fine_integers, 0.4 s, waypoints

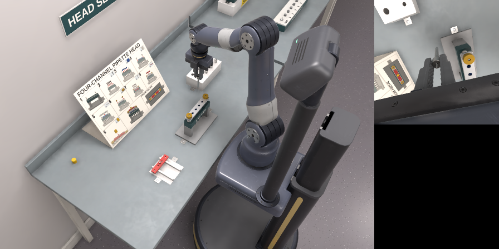R 438 -144 200, 0 -2 -100, -100 1 0, 14. Base. Camera -111 793 1262, 33 -51 -79, -84 -55 1
43811,-14445,19973,22007,-22266,166,1430,0,0,0

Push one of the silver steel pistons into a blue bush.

37358,140,22284,22064,-22327,72,0,-4,-6,-1
